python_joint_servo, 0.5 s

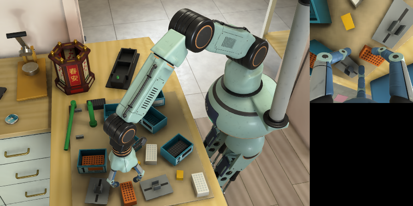R joints -31 46 83 -4 47 -61, 499 300 65, 0 -1 -100, -8 100 -1, 57, tips 0 -37 146, 32 18 147, -31 18 146. Torso joints 316. Base. Camera 524 940 1046, -14 -70 -70, -98 19 1
arm.servo_j([-0.540, 0.809, 1.442, -0.068, 0.828, -1.071])
arm.gripper.move(0.057)
arm.move_thumb(0.000, -0.037, 0.146)
arm.move_index(0.032, 0.018, 0.147)
arm.move_middle(-0.031, 0.018, 0.146)
torso.move(0.316)
base.move(0.000, 0.000, 0.000)

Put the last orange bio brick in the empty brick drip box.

arm.servo_j([-0.533, 0.858, 1.432, -0.062, 0.795, -1.080])
